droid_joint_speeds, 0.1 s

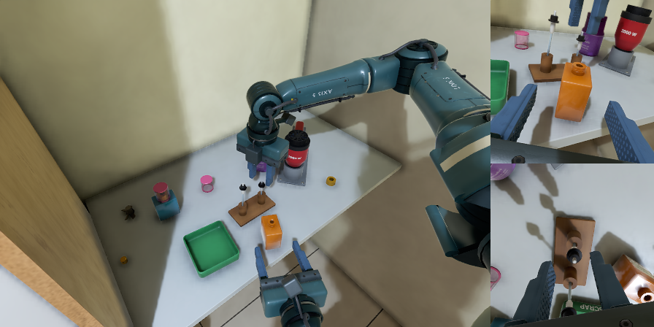R joints 70 93 -80 112 -93 81 -45, 342 -460 103, 0 0 -100, -90 44 0, 38. L joints 49 -3 -106 92 -37 -33 -91, 288 -290 57, 32 -93 -17, -95 -33 -2, 72. Torso joints 324. Base. Camera 303 14 573, 12 -73 -67, -99 -15 -1

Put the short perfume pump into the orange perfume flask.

[-0.10, 0.01, -0.08, 0.01, -0.06, -0.17, 0.00, 0.66, -0.11, -0.34, 0.07, -0.56, -0.10, 0.21, 0.10, 0.35, 0.000, 0.000, 0.000, 0.00]
